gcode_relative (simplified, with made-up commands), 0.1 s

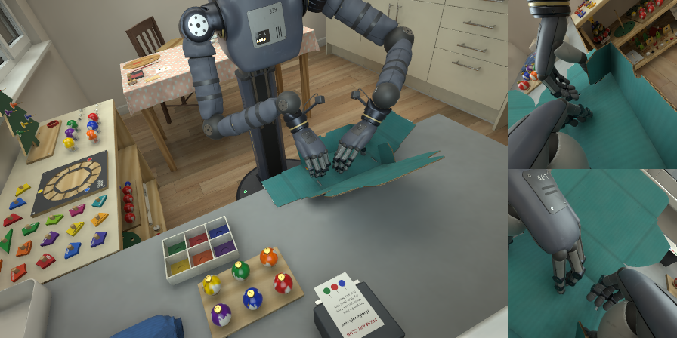R 470 -33 792, -3 4 -100, 99 11 -3, 38, tips 14 21 124, 21 73 125, 4 73 125, -12 74 122, -28 76 109. L 480 81 775, 1 -3 -100, -11 99 -3, 96, tips 15 10 123, 22 -104 125, 4 -105 125, -13 -105 121, -28 -103 103. Base. Camera 1078 -373 1410, -74 17 -65, 36 92 -17

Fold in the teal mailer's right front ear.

T1 G91 G1 X-9.6 Y6.2 Z-0.4 A0.0 B1.5 C-0.1 S36.8
T1 M100 (thumb) 0.9 0.4 0.1
T2 G91 G1 X0.0 Y0.0 Z0.0 A0.0 B0.0 C0.0 S85.0
